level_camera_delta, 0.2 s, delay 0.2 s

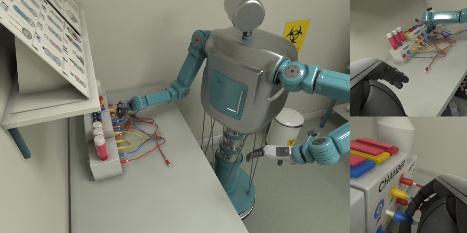R -319 885 1080, -52 85 -7, -28 -9 96, 2, tips 18 34 106, 20 57 108, 7 45 62. L 334 729 622, -9 93 37, 98 15 -14, 96, tips 15 12 123, 21 -106 124, 4 -106 125. Base. Camera 978, 0 64 77, 100 0 0

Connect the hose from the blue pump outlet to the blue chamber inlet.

R495498498503503491498t501509496i501491495m500500500 B500500500
